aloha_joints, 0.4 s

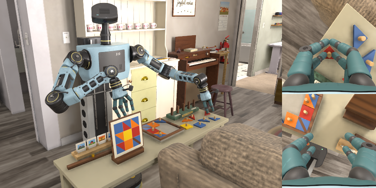R joints 34 43 -40 136 49 -103 131, 407 -135 934, 33 14 -93, 38 -93 0, 69, tips 19 -43 131, 19 43 131, -19 43 131, -19 -43 131. L joints 23 51 -19 84 -140 79 -48, 535 478 813, 29 20 -94, 57 -82 0, 0, tips 19 8 131, 19 -6 132, -19 -12 132, -19 14 132. Torso joints 680. Base. Camera 1298 -841 1407, -70 64 -31, 68 74 0
[0.400, 0.896, -0.324, 1.461, -2.444, 1.375, -0.834, 0.00, 0.019, 0.008, 0.131, 0.019, -0.006, 0.132, -0.019, -0.012, 0.132, -0.019, 0.014, 0.132, 0.598, 0.752, -0.697, 2.372, 0.859, -1.803, 2.284, 0.62, 0.019, -0.043, 0.131, 0.019, 0.043, 0.131, -0.019, 0.043, 0.131, -0.019, -0.043, 0.131, 0.680, 0.000, 0.000, 0.000]

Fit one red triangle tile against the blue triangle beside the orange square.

[0.388, 0.915, -0.289, 1.528, -2.418, 1.418, -0.851, 0.00, 0.019, 0.005, 0.129, 0.019, -0.002, 0.129, -0.019, -0.004, 0.129, -0.019, 0.007, 0.129, 0.596, 0.753, -0.698, 2.372, 0.858, -1.801, 2.284, 0.62, 0.019, -0.043, 0.131, 0.019, 0.043, 0.131, -0.019, 0.043, 0.131, -0.019, -0.043, 0.131, 0.680, 0.000, 0.000, 0.000]
